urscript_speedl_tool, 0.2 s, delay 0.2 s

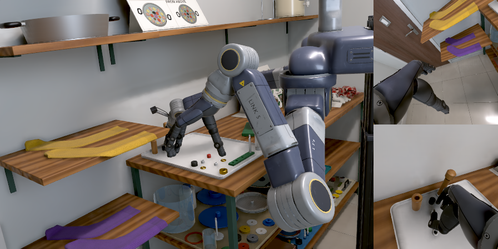R -149 520 1536, -34 94 1, 3 0 100, 12, tips 18 28 106, 17 66 108, 6 44 74, -10 41 66, -21 39 60. L -1 285 772, 0 100 0, 93 0 -36, 96, tips 15 12 123, 21 -106 124, 4 -106 125, -13 -107 122, -28 -104 102. Base. Camera 567, -3 27 96, 100 9 0

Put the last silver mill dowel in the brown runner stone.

speedl(in_tool([-0.021, 0.004, 0.053, 0.00, 0.00, 0.00]), a=5) # right
rq_move(224) # right
set_thumb([0.000, 0.000, 0.000]) # right
set_index([0.000, 0.000, 0.000]) # right
set_middle([0.000, 0.000, 0.000]) # right
set_ring([0.000, 0.000, 0.000]) # right
set_little([0.000, 0.000, 0.000]) # right
speedl(in_tool([0.000, 0.000, 0.000, 0.00, 0.00, 0.00]), a=5) # left
rq_move(0) # left
set_thumb([0.000, 0.000, 0.000]) # left
set_index([0.000, 0.000, 0.000]) # left
set_middle([0.000, 0.000, 0.000]) # left
set_ring([0.000, 0.000, 0.000]) # left
set_little([0.000, 0.000, 0.000]) # left
set_base([0.000, 0.000, 0.00])
